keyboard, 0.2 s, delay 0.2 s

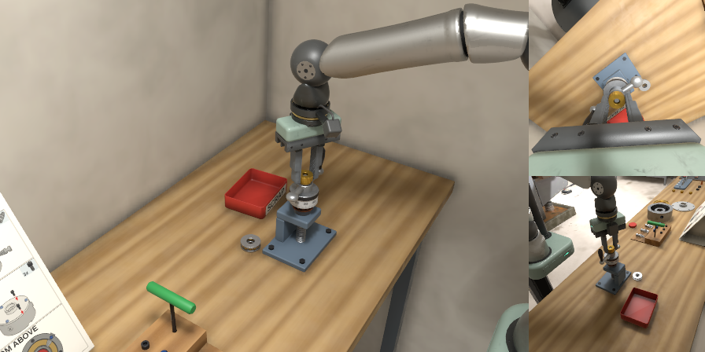R 88 571 857, 0 100 0, -90 0 -44, 28. Camera 747, 1 56 83, 100 -2 0

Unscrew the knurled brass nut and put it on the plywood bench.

> q1 x28
